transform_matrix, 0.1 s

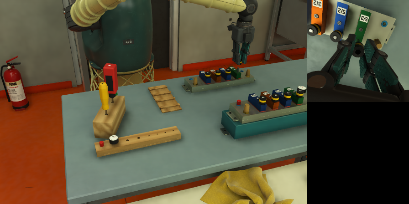R 591 418 127, 0 0 -100, 3 100 0, 19. Base. Camera 1681 -320 677, -82 25 -52, 30 95 -2
matrix: -1.000 0.030 0.004 0.591 0.030 1.000 0.001 0.418 -0.004 0.001 -1.000 0.127; gripper: 0.019
base: 0.000 0.000 0.000

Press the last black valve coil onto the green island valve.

matrix: -1.000 0.030 0.003 0.590 0.030 1.000 0.001 0.417 -0.003 0.001 -1.000 0.126; gripper: 0.000
